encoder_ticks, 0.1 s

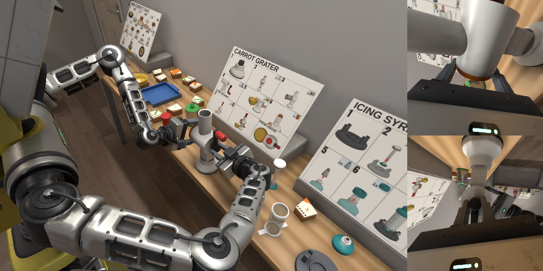R joints 79 54 -95 79 -14 55 64, 516 -146 985, 10 95 -30, -95 1 -31, 26. L joints 104 0 -125 107 28 -86 -142, 516 -21 985, 94 1 -34, -34 0 -94, 75. Torso joints 412. Base. Camera 132 -565 1558, 45 59 -67, 79 -61 0
2942,2657,962,2948,1884,2674,2777,26,3234,2053,627,3262,2364,1069,431,75,412,0,0,2048

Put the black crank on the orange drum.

2963,2630,938,2913,1894,2716,2867,0,3234,2053,627,3261,2361,1074,430,66,412,0,0,2048
